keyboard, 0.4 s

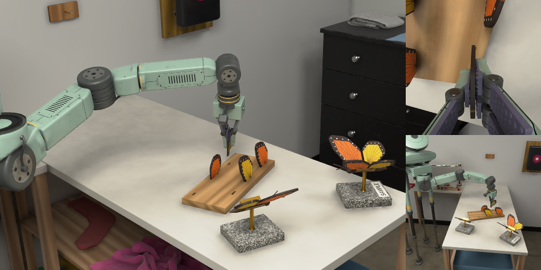R 51 750 1745, 1 97 25, -96 -6 26, 4. Camera 852, -2 39 92, 100 4 0

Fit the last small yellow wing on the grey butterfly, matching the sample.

> a2 r6 s40 k5 q15 j5 x4
